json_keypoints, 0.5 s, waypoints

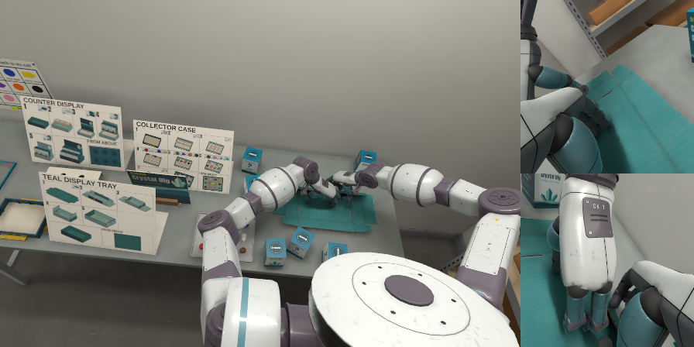R 717 -203 43, -12 -9 -99, 76 63 -15, 30, tips 23 22 136, 24 91 137, 8 54 93. L 675 -121 22, 0 0 -100, 0 100 0, 87, tips 21 -4 154, 30 -112 155, 6 -111 154. Base. Camera -90 224 1269, 58 -4 -81, 6 -99 9
{"right": {"points": [731.3, -191.7, 162.0, 697.6, -218.4, 47.2, 735.8, -186.9, 39.6], "thumb": [23.3, 22.2, 136.4], "index": [24.3, 90.9, 137.3], "middle": [8.4, 54.2, 93.2]}, "left": {"points": [674.0, -120.6, 142.4, 674.5, -67.5, 22.2, 674.7, -174.6, 22.6], "thumb": [21.0, -4.0, 153.7], "index": [29.9, -112.0, 154.7], "middle": [5.8, -110.9, 154.1]}, "base": [0.0, 0.0, 0.000]}

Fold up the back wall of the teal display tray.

{"right": {"points": [720.5, -216.9, 210.4, 686.6, -234.9, 93.8, 731.8, -211.1, 88.3], "thumb": [23.4, 22.1, 136.4], "index": [23.2, 93.9, 138.1], "middle": [8.3, 53.9, 93.3]}, "left": {"points": [672.6, -118.2, 122.6, 672.6, -65.1, 2.6, 672.7, -171.5, 2.6], "thumb": [21.2, -7.3, 153.4], "index": [30.0, -111.2, 155.0], "middle": [5.8, -116.1, 157.1]}, "base": [0.5, -0.4, 0.000]}
